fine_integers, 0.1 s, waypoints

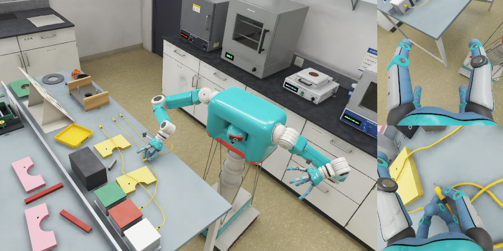R 541 -280 20, 73 -3 -69, -69 3 -73, 67, tips 0 -98 105, 12 0 125, 0 -17 79, -9 0 124. L 239 447 188, 51 -59 -62, -43 -80 40, 126, tips 0 73 123, 73 0 123, 0 -73 123, -73 0 123. Base. Camera 1316 645 1214, -61 -50 -61, -68 73 8
54051,-28044,2020,-17088,17841,-7695,6748,0,-9802,10549,1191,0,12488,0,-1714,7909,-949,0,12412,23942,44691,18827,23870,-3756,8896,12610,0,7273,12312,7281,0,12308,0,-7281,12308,-7279,0,12309,0,0,0

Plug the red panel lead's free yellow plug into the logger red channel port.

54166,-28025,1855,-17076,17823,-7698,6647,0,-9799,10553,927,0,12387,0,-1708,7903,-627,0,12263,23959,44692,18824,23867,-3759,8901,12610,0,7274,12311,7282,0,12307,0,-7282,12307,-7282,0,12307,1,0,-2
